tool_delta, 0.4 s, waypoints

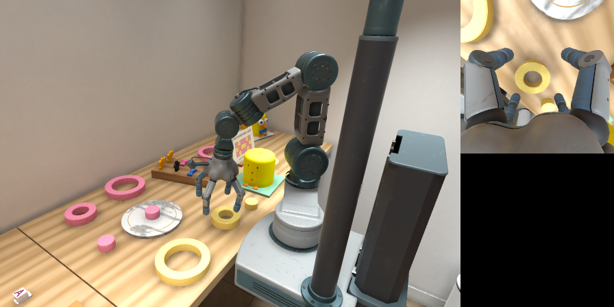R -27 525 793, -9 100 0, 46 4 89, 120, tips 0 -69 158, 70 0 158, 0 70 158, -70 0 157. Base. Camera 609, 1 41 91, 100 -3 0

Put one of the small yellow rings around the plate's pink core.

R474513520498497499501t500500500i500500500m500500500r500500500
